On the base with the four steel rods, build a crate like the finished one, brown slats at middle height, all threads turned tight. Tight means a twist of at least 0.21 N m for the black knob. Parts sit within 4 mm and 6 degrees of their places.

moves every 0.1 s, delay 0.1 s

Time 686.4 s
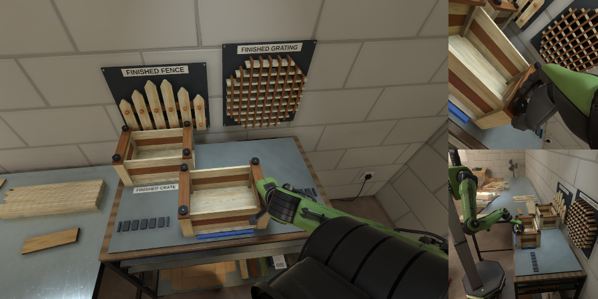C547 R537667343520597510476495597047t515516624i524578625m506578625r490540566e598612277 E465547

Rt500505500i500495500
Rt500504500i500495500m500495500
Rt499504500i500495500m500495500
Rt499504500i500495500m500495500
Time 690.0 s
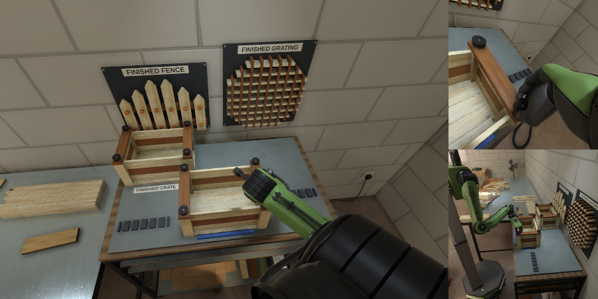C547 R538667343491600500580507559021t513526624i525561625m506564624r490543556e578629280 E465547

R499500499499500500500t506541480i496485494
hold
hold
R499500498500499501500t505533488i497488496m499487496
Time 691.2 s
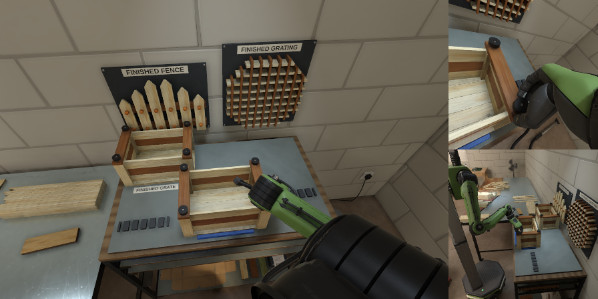C547 R538667343495600500560503580041t514518624i525573625m506574625r490542559e585625278 E465547

R498500500500482496500r500499505
R498500500500482495500r500499505
R498500500500482495500r500499504
R499500499500482494500
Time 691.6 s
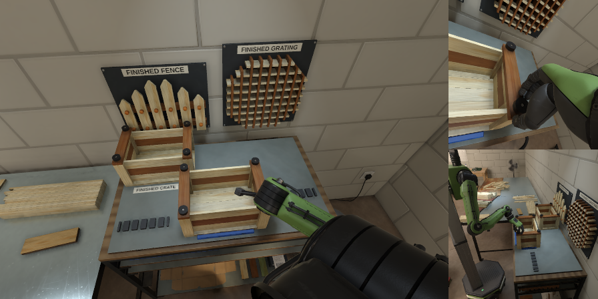C547 R537667343502600500536499593041t515518624i524575625m506575625r490541565e589621277 E465547

R499500499500482494500
R498500499500482494500
R498500500500482494500t500504500i500496500m500496500
R499500499501482493500t500505500m500495500
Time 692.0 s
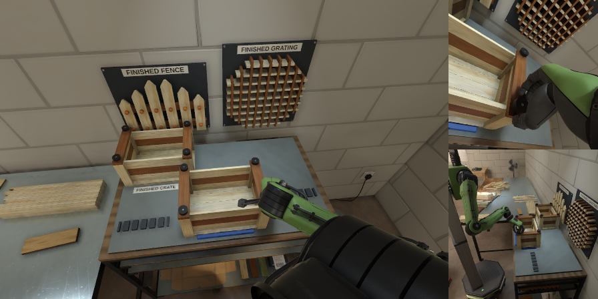C547 R537667343511599502510497599040t515519624i524574625m506574625r490541566e593618276 E465547

R499500499501482494500i500496500m500495500
R499500499501482494500t500504500i500496500m500495500
R499500499501483495500t500504500i500496500m500495500
R499501499501489497500t500504500i500496500m500495500
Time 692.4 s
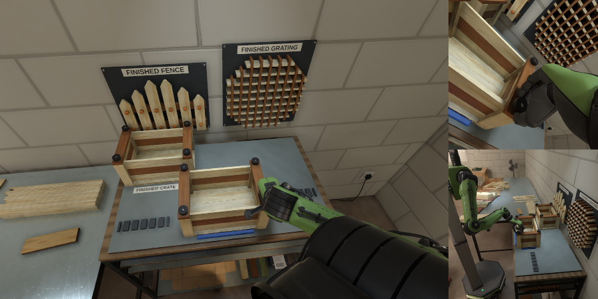C547 R537667343519598508483495598029t515524624i524568625m506567625r490541566e597614277 E465547

R499500500501494498500t500499500i500496500m500495500
R500500500500497499500i500496500m500500499
Ri500495500m500501499
Rt500502500i499500500m500498499
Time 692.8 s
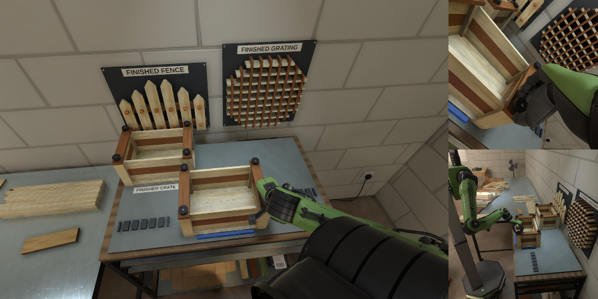C547 R537667343520597510477495597028t515523624i524565626m506566625r490541566e598613277 E465547

Rt501518496i499493498m500490497r500500499
R500500499500503501500t503531490i498487495m500484494r500500497
R500500500499506502500i498485495
R500500500499511503500t503529490m499484494r500500497
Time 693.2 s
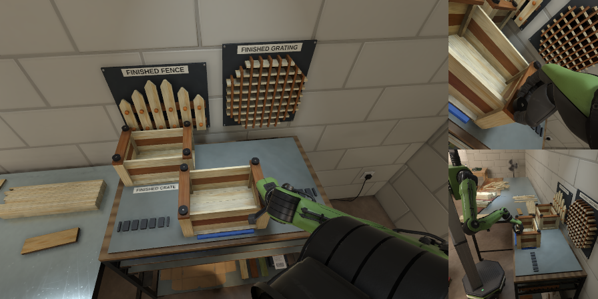C547 R537667343519598509481495598023t514526624i524564625m507564625r490541563e597613277 E465547

R500500500499514504500t504531489i497484495m498483493r500500497
R500500501499516505500t506534487i497483494m498481492
R501500500499517506500t507538483i497482493m499479490r500500497
R503500500499517506500t508540482i497482493m500478490
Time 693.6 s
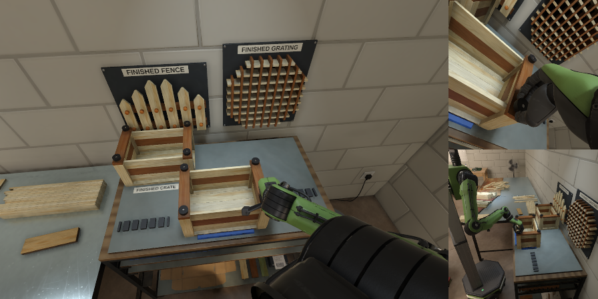C547 R537667343513599503503496600021t513527624i523562625m504564625r490541560e594618276 E465547

R503500500499516506500r500501497
R503500500500516505500
R503500499500517506500
R503500499500517506500r500501498
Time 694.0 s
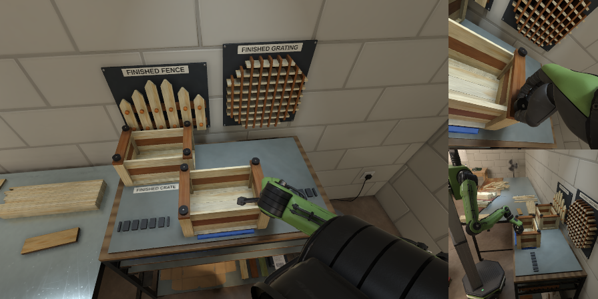C547 R537667343505600501527498596021t514527624i523562625m504564625r490542557e591620276 E465547

R503500499500517505500
R503500499500517505500
R503500498500517505500
R502500498500517504500
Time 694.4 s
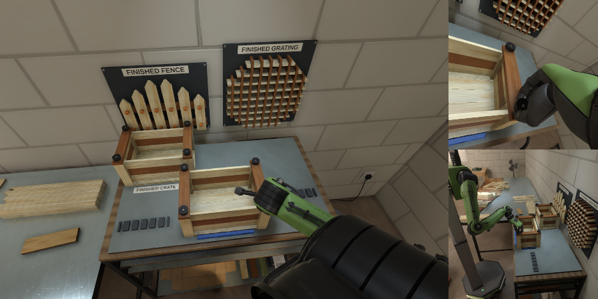C547 R538667343498600501546500589021t513527624i523561625m504564625r490542556e588622277 E465547

R502500498499517504500
R502500498499518503500
R502500498498518502500
R502500497498517502500
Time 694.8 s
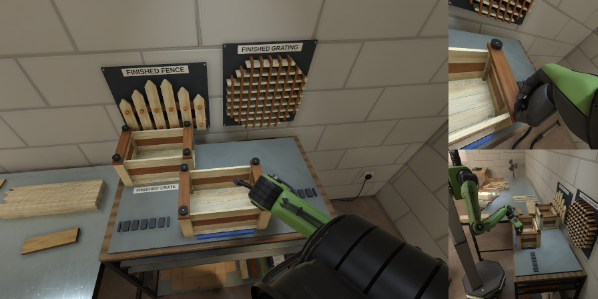C547 R538667343493600500568505573021t511527624i523560625m504564625r490542556e582627278 E465547

R502500497498517501500t511540481i498485493m501477489r500501500
R502500497498513501500
R501500496498508501500
hold
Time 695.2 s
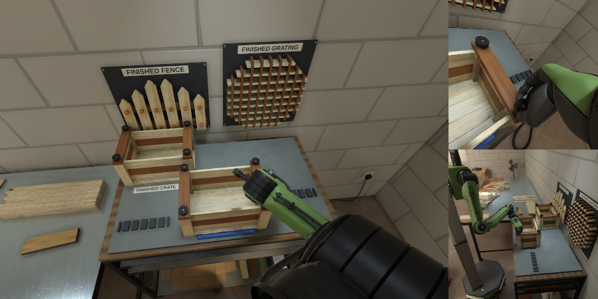C547 R538667343491600500580507560020t511527624i525560624m503564625r490543556e578629280 E465547

R500500498499502500500
hold
Rt512539482i495484494
Rt510530489i496488495m502483492
R501499498500500500500t503511498i499496499m501494498
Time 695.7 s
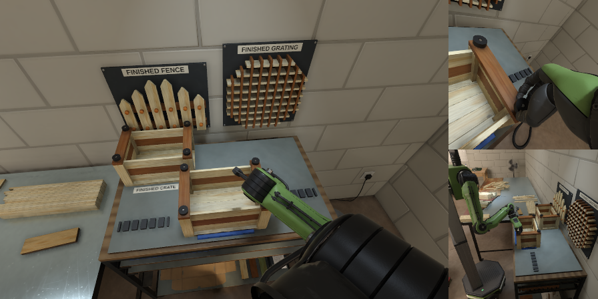C547 R538667343491600499580507559020t511527624i525561624m504564625r490543556e577629280 E465547

R501500498500499500500t500499500i501500500m499500500
R500500498501497500500t500499500i501502500m499502500
R500500498501494500500t500498499i500503500m499503500
R500500499501489499500t500497500i500504500m500504500
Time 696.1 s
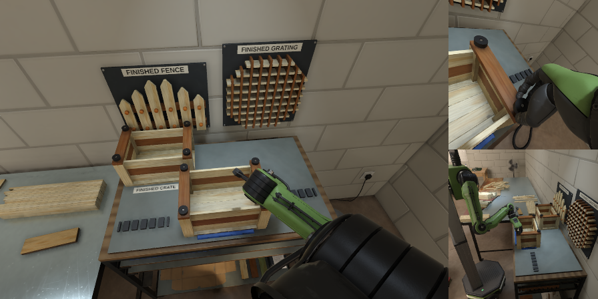C547 R538667343492600500577507563026t511524624i526564625m503566625r490543556e579628279 E465547

R499500499502484499500t502491500i499511500m501509500r500498504
R499499500502482498500t503494500i498512500m502508500r500497506
R499500500501482497500t503497500i498508500m502505500r500498507
R498500500501482496500i499502500m502502500r500499506
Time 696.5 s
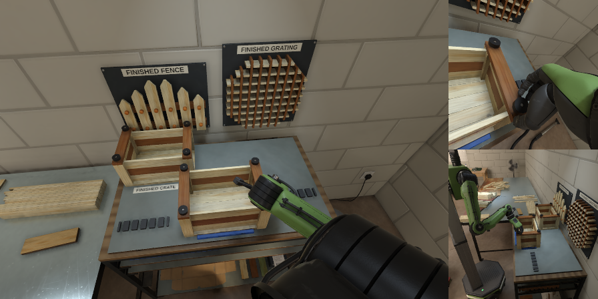C547 R538667343495600500560503580042t514518624i524576625m505574625r490541561e585625278 E465547

R498500500501482496500t501501500
R498500499500482495500
R498500499500482494500r500500501
R498500500500482494500r500500501
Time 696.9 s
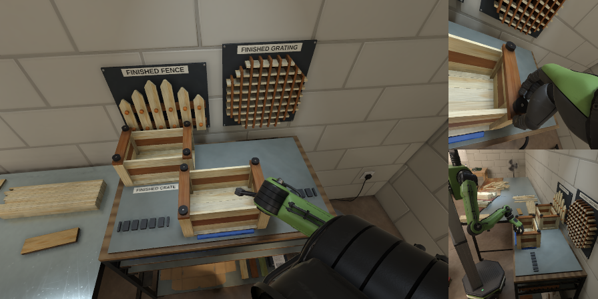C547 R537667343502600500536499593042t514518624i524575625m506575625r490540565e589622277 E465547

R499500500500482494500
R499500499500482494500
R498500499500482494500t501503500i500497500m500496500
R498500499501482493500t501504500i500496500m500495500
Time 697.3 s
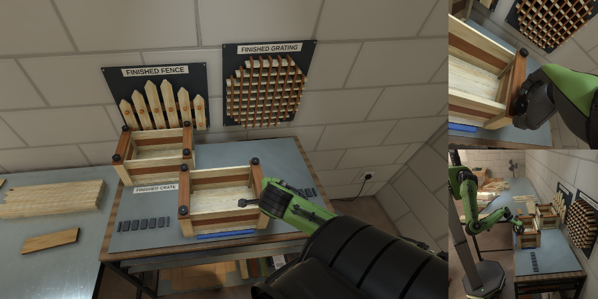C547 R537667343511599502510497599040t515519624i524575625m506574625r490540566e593618276 E465547

R499500499501482494500t500504500m500495500
R499500499501482494500t500504500i500496500m500495500
R499500499502483495500i500496500m500495500
R499500499501488497500t500503500m500495500
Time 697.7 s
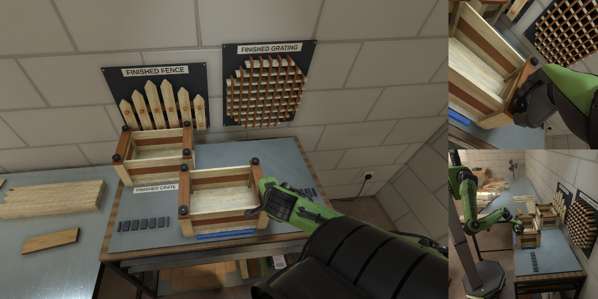C547 R537667343519598508483495598030t515524624i524569625m506567625r490540566e597614277 E465547

R500501499501494498500t500503500i500496500m500495500
R500501500500498499500t500499501m501500500
R500500500500499500500t500498500i500496500
Ri500496500
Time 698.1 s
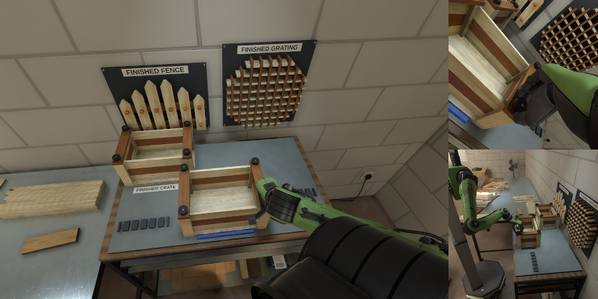C547 R537667343520597510477495597028t515523625i524565625m507566626r490540566e598612277 E465547

R500500500500500500500i499499501
R500500500500503501500t501516496i498495498m499492497r500500499
R500500500499506502500t502526492i498490496m499488495r500500497
R500500500499510503500t502522494i499491497m499490496
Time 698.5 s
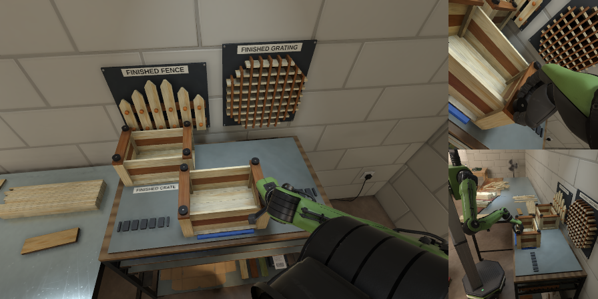C547 R537667343519598509481495598024t515526624i523564625m506565625r490540565e597613277 E465547

R501499500498514504500t502525493i499489497m499488496r500500497
R501499501498516505500t504528491i498488496m499486494r500500497
R501500501499516505500t506532488i497486495m499484493
R502499500499516505500t508535485i497485494m499481491r500500497
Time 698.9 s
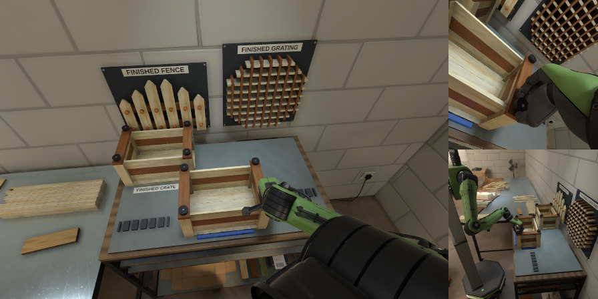C547 R537667343513599503502496600022t511527624i524562624m506565625r490540561e594617276 E465547

R502499500499516505500t510539482i497484493m499480490
R503500500500516505500m499479490r500501497
R503499499500516506500t513539482i497485494
R503499499500516506500r500501498
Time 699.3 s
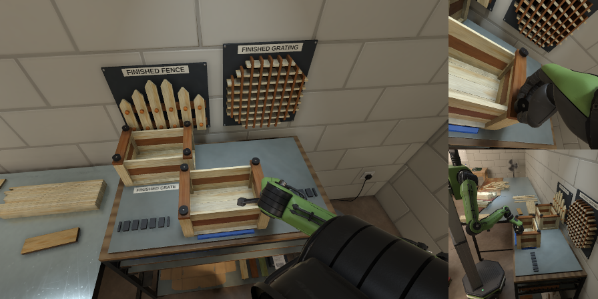C547 R537667343506600501524498597020t508528623i524562624m504565625r490541558e591620276 E465547

R503499500500516505500
R503499500500513503500t517538483i497484494r500501499
R503499499500508502500
hold
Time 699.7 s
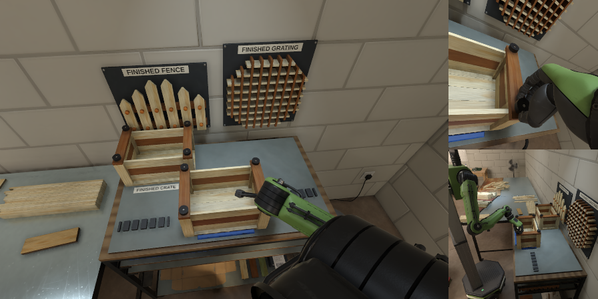C547 R537667343500600500540500592019t507529623i525561624m504565625r490542556e589622276 E465547

Rt519538482r500501499
hold
hold
Rt511520494i497492497m501489496
Rt499500500i500499500m500499500r500499501
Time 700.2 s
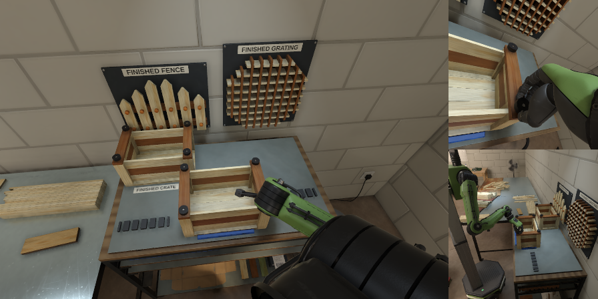C547 R537667343500600501540500591020t508529623i526561624m505565625r490543555e589622276 E465547

Rt499498500i500501500m500501500
Rt500498500i500503500m499502500
Rt501497500i500503500m499503500
Rt503492500i500507500m500508500r500499502
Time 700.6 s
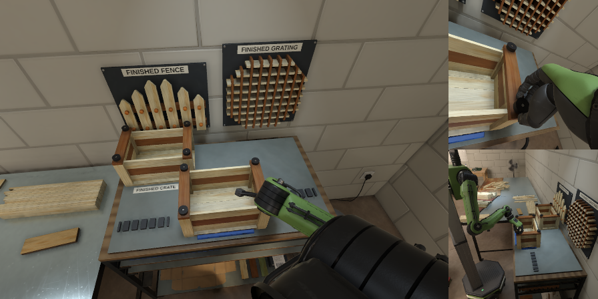C547 R537667343500600500541500591026t507525623i526565625m504568625r490542556e589622277 E465547

Rt505489500i499514500m501511500r500499505
Rt506492501i498512500m502508500r500499505
Rr500499506
Rt503499501i499501500r500499505
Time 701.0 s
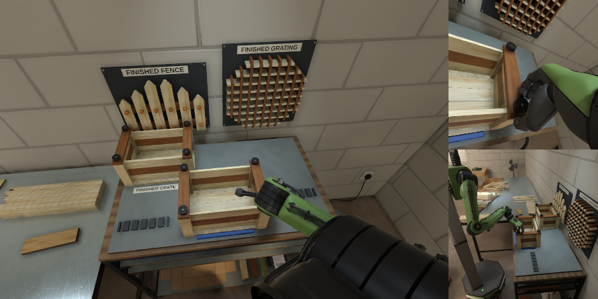C547 R538667343500600500541500591048t513515624i525578625m506578625r490541562e589622277 E465547

R500500500
hold
Rr500500501
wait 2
R500496500
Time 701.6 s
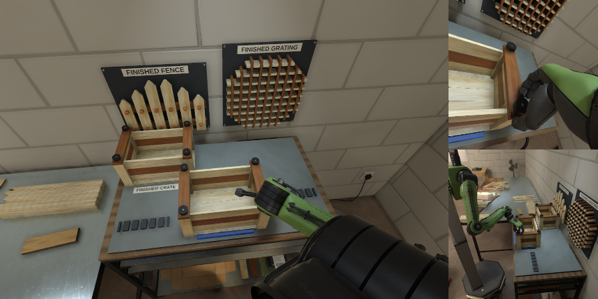C547 R538667343500600500541500591048t514515625i524578625m506578625r490540566e589622277 E465547

R500492500501501499500
R499490500
R499489500501500499500t501496500i499505500m500505500
R499485500501500498500t501488500i499513500m500513500
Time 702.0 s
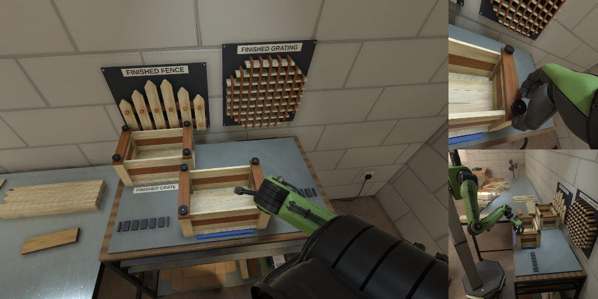C547 R537663343501600502542498591049t515514625i524579625m506579625r490540566e589621278 E465547

R500479500502501498500t500481500i500518500m500519500
R500475500502503498500t500485500i500515500
R500474500502504498500i500508500
R499479500501504498500
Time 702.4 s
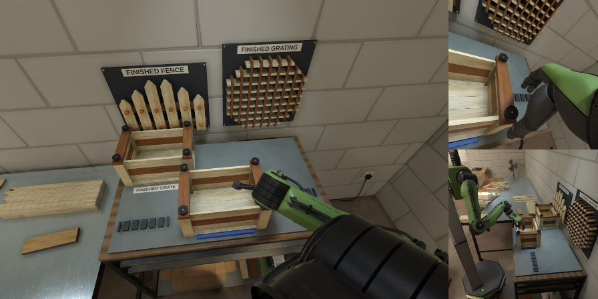C547 R537653343504600505545494589086t515496625i524598625m506597625r490540566e588620283 E465547

R499486499500504499500
R500493499
hold
hold
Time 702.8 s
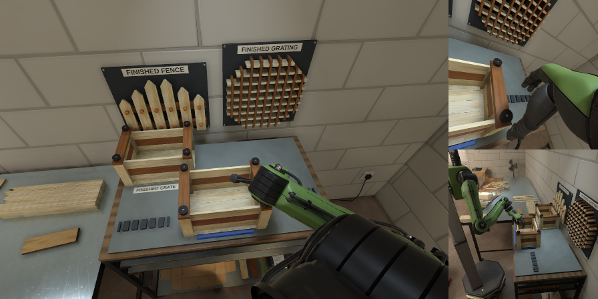C547 R537649343505600505548493587087t515496625i524598625m506598625r490540566e587621285 E465547

R500500500500500500500
R501500500t500496499i500504500m500505500
R508500501501501498500t500494499i500506500m500507500
R517500501502503496500i500504500
R529498501503505493500i500502500
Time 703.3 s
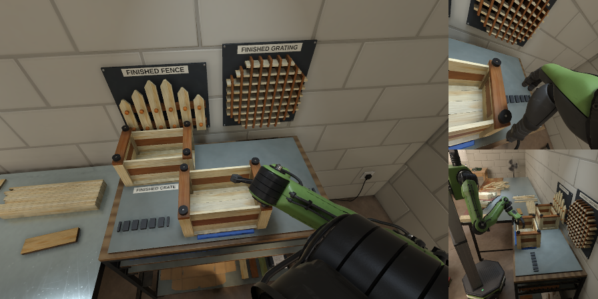C547 R540649343508600506549491587096t515491624i524603625m506603625r490540566e590618285 E465547

R539496502505506490500
R545492505508505488500
R545488507509504487500
R537486508509502488500
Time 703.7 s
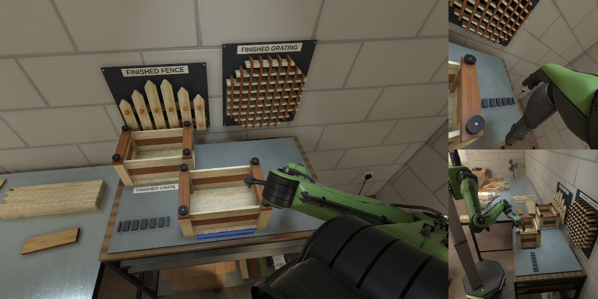C547 R557647345523596514553476581096t515490624i524603625m506604625r490540566e603597291 E465547

R528486508509501490500
R518489507507500493500
R509492505504499495500
R504496503
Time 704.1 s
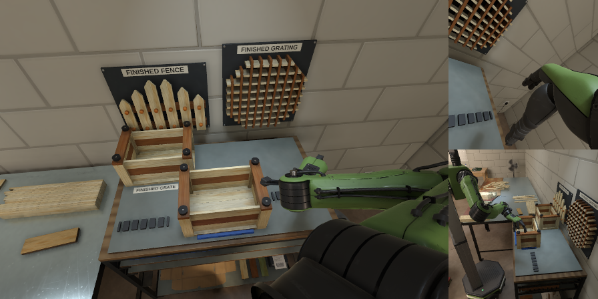C547 R568642348535591524550460577096t515490624i524603625m506604625r490540566e606579300 E465547

hold
hold
hold
hold
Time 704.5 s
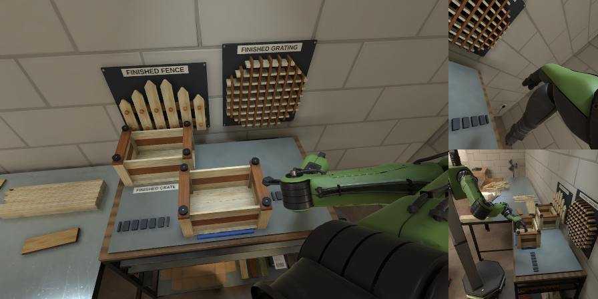C547 R569641349536590525549459577096t515490624i524603625m506604625r490540566e606579301 E465547

hold
hold
hold
hold
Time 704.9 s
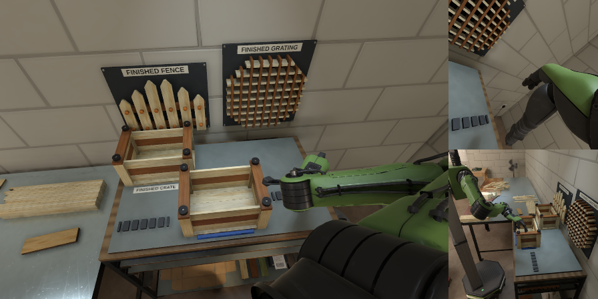C547 R569641349536590525549459577096t515490624i524603625m506604625r490540566e606579301 E465547

hold
hold
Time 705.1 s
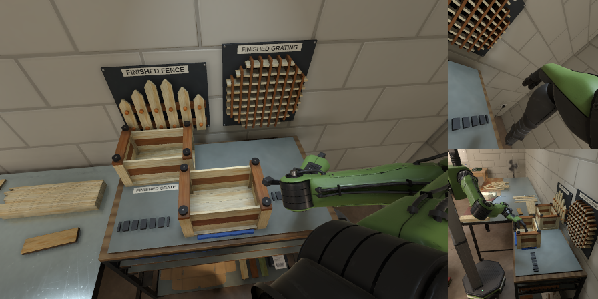C547 R569641349536590525549459577096t515490624i524603625m506604625r490540566e606579301 E465547

R500499500
done
